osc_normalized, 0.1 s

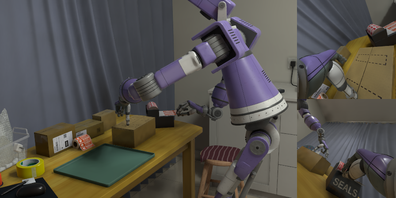R 384 -256 74, 78 47 -42, 36 22 91, 0, tips 15 40 125, 24 53 126, 7 54 126, -10 40 66. L 565 63 115, 11 -10 -99, -74 66 -15, 96, tips 15 11 123, 24 -105 124, 6 -107 125, -10 -40 66. Base. Camera -400 1697 682, 43 -87 -24, -90 -44 -3

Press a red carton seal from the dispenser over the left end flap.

[0.000, 0.000, 0.000, 0.000, 0.000, 0.000, 1.00, 0.000, 0.038, -0.014, -0.009, -0.019, -0.008, -0.006, -0.014, -0.005, 0.000, -0.001, -0.016, 0.000, 0.000, 0.000, 0.000, 0.000, 0.000, -1.00, 0.000, 0.000, 0.000, 0.000, 0.000, 0.000, 0.000, 0.000, 0.000, 0.000, 0.000, 0.000, 0.000, 0.000, 0.000]
